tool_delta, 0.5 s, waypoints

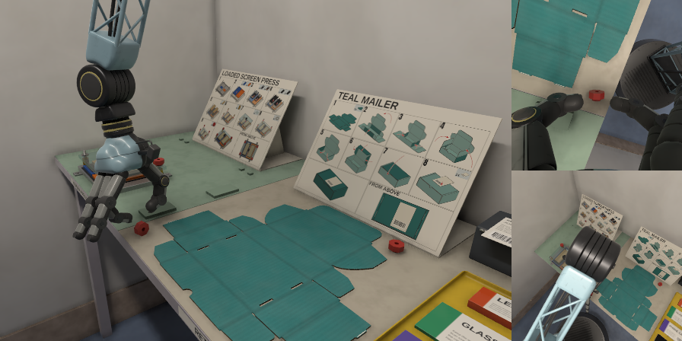R -244 388 719, 18 97 -14, -58 -1 -81, 40, tips 0 -33 158, 30 124 157, 0 31 160, -30 120 161. Base. Camera 435, 0 37 93, 100 -1 0

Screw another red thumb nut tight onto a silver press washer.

R501501500501455500501t500500499i500500500m500500500r500502498 B500500500
